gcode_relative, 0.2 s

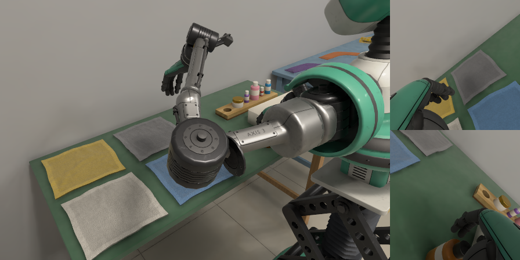R 381 -80 73, 1 0 -100, 100 8 0, 66, tips 15 6 124, 24 87 126, 6 87 126, -10 40 66, -21 39 60. L 427 289 331, 0 0 -100, -100 0 0, 96, tips 15 12 123, 21 -106 124, 4 -106 125, -13 -107 122, -28 -104 102. Base. Camera -214 737 694, 68 -51 -53, -62 -79 -4

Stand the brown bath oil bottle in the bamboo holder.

T1 G91 G1 X0.1 Y-0.2 Z-1.3 A0.0 B0.0 C0.0 S66.3
